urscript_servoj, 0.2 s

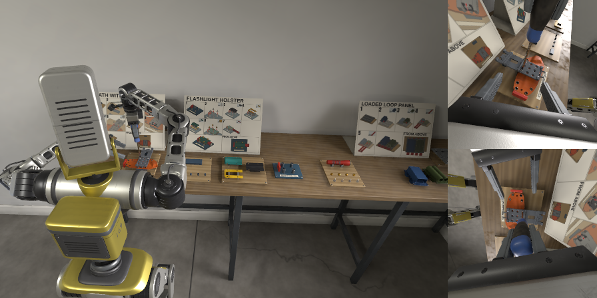R joints 102 1 -83 60 -83 102 -48, 497 30 186, 1 0 -100, 95 33 1, 29. L joints 45 49 -43 105 -84 60 -37, 477 104 87, 23 -79 -57, -96 -28 0, 80. Torso joints 382. Base. Camera -571 -389 916, 80 0 -60, 3 -100 4
servoj([1.7842, 0.0105, -1.4567, 1.0427, -1.4468, 1.7715, -0.8454]) # right
rq_move(188) # right
servoj([0.7895, 0.8507, -0.7421, 1.8396, -1.4661, 1.0464, -0.6453]) # left
rq_move(70) # left
set_torso([0.382])
set_base([0.000, 0.000, 0.0000])

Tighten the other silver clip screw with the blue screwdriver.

servoj([1.7905, 0.0100, -1.4748, 1.0451, -1.4327, 1.7617, -0.3458]) # right
rq_move(208) # right
servoj([0.7902, 0.8504, -0.7421, 1.8388, -1.4658, 1.0469, -0.6455]) # left
